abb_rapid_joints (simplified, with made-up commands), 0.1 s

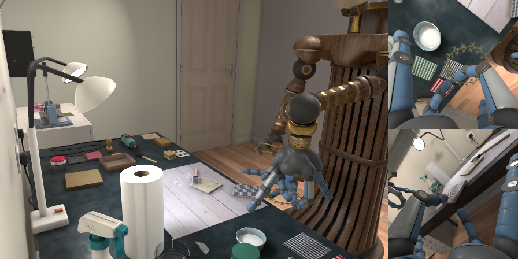R joints 34 19 -104 100 -70 -68 -96, 637 131 10, 100 8 0, 0 0 -100, 39, tips 0 -31 178, 146 0 158, 0 28 177, -146 0 158. L joints -18 73 70 74 -68 -104 29, 796 432 126, 0 0 -100, -18 -98 0, 13, tips 0 15 163, 131 0 170, 0 -17 163, -130 0 170. Torso joints 237. Camera 1395 972 568, -44 -85 -28, -89 45 2
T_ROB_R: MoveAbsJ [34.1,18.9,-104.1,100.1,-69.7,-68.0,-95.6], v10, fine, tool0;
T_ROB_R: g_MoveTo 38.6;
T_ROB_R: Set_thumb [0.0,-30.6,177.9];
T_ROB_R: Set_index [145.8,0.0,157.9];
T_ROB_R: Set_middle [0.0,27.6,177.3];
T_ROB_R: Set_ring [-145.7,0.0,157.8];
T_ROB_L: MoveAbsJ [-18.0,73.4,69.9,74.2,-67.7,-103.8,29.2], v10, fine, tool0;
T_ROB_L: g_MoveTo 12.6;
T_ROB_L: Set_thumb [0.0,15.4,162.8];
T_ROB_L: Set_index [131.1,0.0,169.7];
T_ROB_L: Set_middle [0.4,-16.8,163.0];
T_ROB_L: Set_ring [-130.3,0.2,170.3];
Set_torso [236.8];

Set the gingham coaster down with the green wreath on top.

T_ROB_R: g_MoveTo 43.7;
T_ROB_R: Set_thumb [0.0,-32.1,178.6];
T_ROB_R: Set_index [146.2,0.0,157.5];
T_ROB_R: Set_middle [0.0,31.4,178.5];
T_ROB_R: Set_ring [-145.9,0.0,157.5];
T_ROB_L: g_MoveTo 0.0;
T_ROB_L: Set_thumb [0.0,12.4,160.7];
T_ROB_L: Set_index [132.1,0.0,169.2];
T_ROB_L: Set_middle [0.9,-11.8,159.9];
T_ROB_L: Set_ring [-132.1,0.2,169.5];
